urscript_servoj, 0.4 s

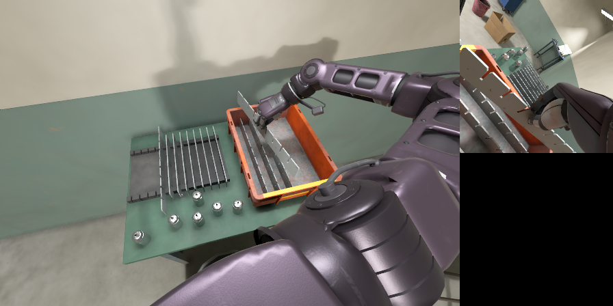R joints 27 89 -43 99 128 -54 -90, 399 -362 204, 22 0 -98, 23 97 5, 0, tips 12 34 105, 20 45 106, 5 47 105, -9 35 47, -18 35 43. Torso joints 770. Base. Head -33 56. Camera 109 -43 659, 47 -30 -83, -55 -84 0
servoj([0.4642, 1.5587, -0.7476, 1.7242, 2.2279, -0.9345, -1.5734])
rq_move(255)
set_thumb([0.012, 0.034, 0.105])
set_index([0.020, 0.045, 0.106])
set_middle([0.005, 0.047, 0.105])
set_ring([-0.009, 0.035, 0.047])
set_little([-0.018, 0.035, 0.043])
set_torso([0.770])
set_base([0.000, 0.000, 0.0000])
set_head([-0.5790, 0.9763])

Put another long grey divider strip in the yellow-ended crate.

servoj([0.4079, 1.6635, -0.8312, 1.4663, 2.5242, -1.1030, -1.9917])
set_thumb([0.014, 0.045, 0.101])
set_index([0.019, 0.038, 0.103])
set_middle([0.005, 0.041, 0.103])
set_head([-0.5760, 0.9759])
